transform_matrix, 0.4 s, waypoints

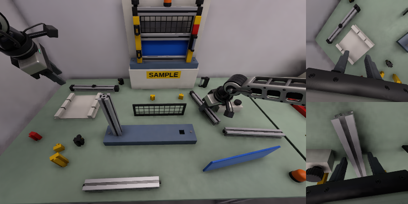R 531 -276 26, 32 11 -94, -30 95 0, 52. L 487 339 243, 40 0 -92, -78 -52 -34, 41. Base. Head 0 45. Camera 121 0 477, 71 0 -71, 0 -100 0
right matrix: -0.897 -0.303 0.323 0.531 -0.284 0.953 0.105 -0.276 -0.340 0.003 -0.941 0.026; gripper: 0.052
left matrix: 0.476 -0.781 0.403 0.487 -0.854 -0.521 0.000 0.339 0.210 -0.344 -0.915 0.243; gripper: 0.041
base: 0.000 0.000 0.000
head: -0.001 0.784

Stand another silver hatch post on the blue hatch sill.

right matrix: -0.898 -0.295 0.327 0.535 -0.277 0.956 0.103 -0.276 -0.343 0.002 -0.939 0.018
left matrix: 0.481 -0.780 0.401 0.487 -0.851 -0.524 0.000 0.340 0.210 -0.342 -0.916 0.244
head: 0.001 0.782
